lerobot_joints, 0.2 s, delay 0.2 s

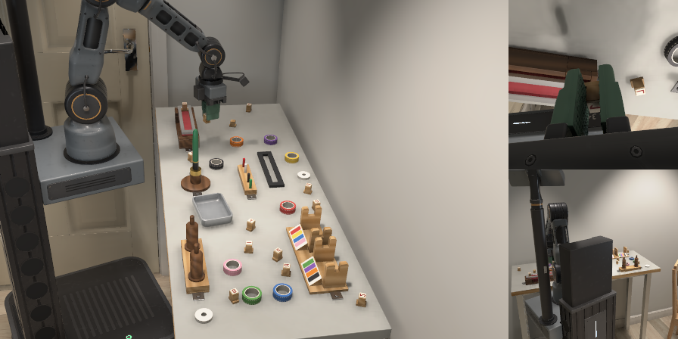R joints 15 5 125 0 49 -17, 394 -89 957, 0 0 -100, 4 -100 1, 14. Torso joints 462. Base. Camera -271 -1518 1729, 43 74 -52, 88 -47 5
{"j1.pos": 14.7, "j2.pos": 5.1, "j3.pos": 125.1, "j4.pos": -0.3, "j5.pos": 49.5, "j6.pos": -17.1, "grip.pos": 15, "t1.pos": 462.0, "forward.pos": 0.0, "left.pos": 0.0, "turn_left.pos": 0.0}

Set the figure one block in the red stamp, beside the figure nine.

{"j1.pos": 9.7, "j2.pos": 3.0, "j3.pos": 127.1, "j4.pos": -0.1, "j5.pos": 49.9, "j6.pos": 17.3, "grip.pos": 0, "t1.pos": 462.0, "forward.pos": 0.0, "left.pos": 0.0, "turn_left.pos": 0.0}
